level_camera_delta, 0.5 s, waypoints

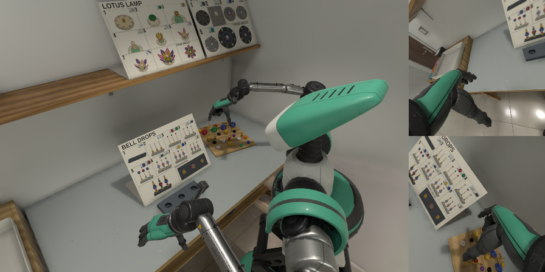R 78 641 1083, -1 100 1, -94 -1 33, 67, tips 15 -10 124, 15 100 125, 6 44 74, -9 40 66, -21 39 60. L -111 652 410, 1 100 -1, 95 -1 -31, 96, tips 15 12 123, 21 -106 124, 4 -106 125, -13 -107 122, -28 -104 102. Base. Camera 883, 0 56 83, 100 0 0

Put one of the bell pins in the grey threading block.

R472522585502532504466t500523486i501474482m500500500r500500500l500500500 L500500500
